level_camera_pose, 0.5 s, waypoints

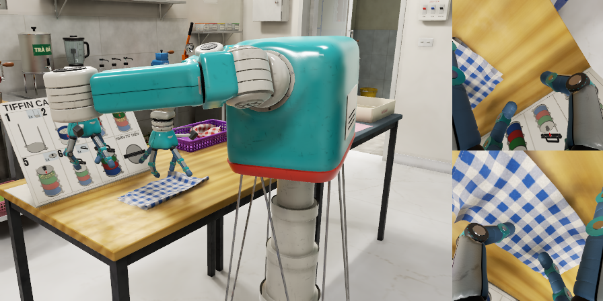R -180 410 1152, 0 100 1, -57 1 -82, 45, tips 0 -29 123, 96 0 109, 0 29 123, -96 0 109. L -360 343 1028, 0 100 0, -58 1 -82, 45, tips 0 30 123, 96 0 109, 0 -29 123, -92 0 112. Base. Camera 469, 0 29 96, 100 0 0
R455603538500600501443501418045t500500500i500500500m500500500r500500500 L410586507500600500442501418045t500500500i500500500m500500500r500500500 B500500500

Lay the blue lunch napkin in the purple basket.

R456615539500600501441501419046t500501500i499500500 L410586507501600501443501418046m500499500r497500497
